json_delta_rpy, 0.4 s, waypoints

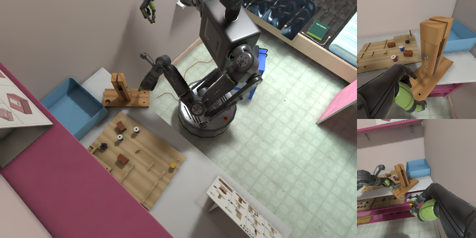R 319 -309 269, -2 70 -71, 100 4 1, 0, tips 18 38 125, 16 52 126, 6 44 65, -10 42 57, -22 42 52. L 504 -30 121, 20 -43 -88, -76 -64 13, 43, tips 15 -7 124, 15 -86 125, 7 -43 74, -10 -40 66, -21 -39 59. Base. Camera 590 649 1261, -15 -33 -93, -91 41 1

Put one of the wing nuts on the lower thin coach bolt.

{"right": {"position": {"x": 0.0, "y": -0.1, "z": 0.0}, "thumb": {"thumb_x": 1.0, "thumb_y": 7.4, "thumb_z": -2.2}, "index": {"index_x": 0.9, "index_y": -7.6, "index_z": -2.8}, "middle": {"middle_x": 0.0, "middle_y": 0.0, "middle_z": 0.6}, "ring": {"ring_x": 0.0, "ring_y": 0.0, "ring_z": -0.3}, "little": {"little_x": 0.3, "little_y": 0.1, "little_z": 0.0}}, "left": {"position": {"x": 36.4, "y": -3.3, "z": -53.3}, "rotation": {"roll": -0.2, "pitch": -5.7, "yaw": 18.2}, "thumb": {"thumb_x": 0.0, "thumb_y": -0.1, "thumb_z": 0.0}, "index": {"index_x": 0.2, "index_y": 0.2, "index_z": -0.1}, "middle": {"middle_x": 0.0, "middle_y": 0.0, "middle_z": -0.2}, "ring": {"ring_x": 0.0, "ring_y": 0.0, "ring_z": 0.1}, "little": {"little_x": -0.4, "little_y": -0.1, "little_z": -0.8}}}
